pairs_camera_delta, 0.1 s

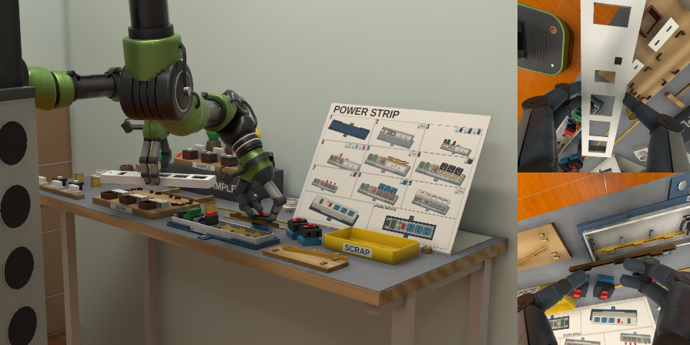R 12 95 1603, 17 93 33, -60 -17 78, 44, tips 0 -31 130, 12 33 131, -12 28 130. L -238 6 1799, 0 98 18, 25 -17 95, 51, tips 0 33 145, 12 -35 146, -12 -35 146. Base. Camera 444, 0 -98 -18

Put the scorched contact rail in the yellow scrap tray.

R: position x=+56 y=-3 z=-19 rotation rx=+0.0 ry=+0.1 rz=-0.2 grip=-14 thumb thumb_x=+0 thumb_y=+3 thumb_z=-1 index index_x=+0 index_y=-4 index_z=-1 middle middle_x=+0 middle_y=+0 middle_z=+0 | L: position x=+0 y=+0 z=+0 grip=-15 thumb thumb_x=+0 thumb_y=-32 thumb_z=-11 index index_x=+0 index_y=+31 index_z=-10 middle middle_x=+0 middle_y=+30 middle_z=-9 | base forward=+0 left=+0 turn_left=+0.0
